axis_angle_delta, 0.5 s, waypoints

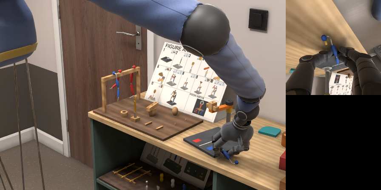R 625 -625 28, 35 39 -85, -60 79 12, 18, tips 0 -14 177, 15 25 179, -15 27 178. Base. Camera -769 -1289 825, 75 56 -35, 60 -80 -1

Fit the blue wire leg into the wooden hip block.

position: 0.1 0.0 -0.3; rotation: 0.59 0.81 0.01 3.9; gripper: 1.6; thumb: 0.0 0.0 0.0; index: 0.0 -0.3 0.0; middle: 0.0 0.0 0.0
base: 0.0 0.0 0.0
